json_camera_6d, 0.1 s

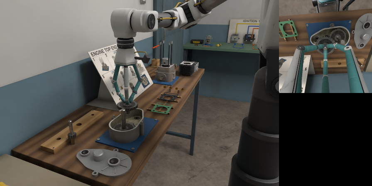R -46 30 832, 1 93 37, -85 20 -48, 8, tips 0 -11 198, 9 5 198, -9 5 199. Base. Camera 451, -1 -93 -37
{"arm": {"position": [-0.046, 0.030, 0.832], "rotation": [0.520, 0.313, -0.795, -0.854, 0.200, -0.480], "gripper": 0.008, "thumb": [0.000, -0.011, 0.198], "index": [0.009, 0.005, 0.198], "middle": [-0.009, 0.005, 0.199]}, "base": [0.000, 0.000, 0.000]}

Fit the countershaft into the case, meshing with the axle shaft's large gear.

{"arm": {"position": [-0.035, 0.046, 0.826], "rotation": [0.623, 0.276, -0.732, -0.782, 0.240, -0.575], "gripper": 0.009, "thumb": [0.000, 0.005, 0.192], "index": [-0.012, -0.007, 0.188], "middle": [0.012, -0.007, 0.189]}, "base": [0.000, 0.000, 0.000]}
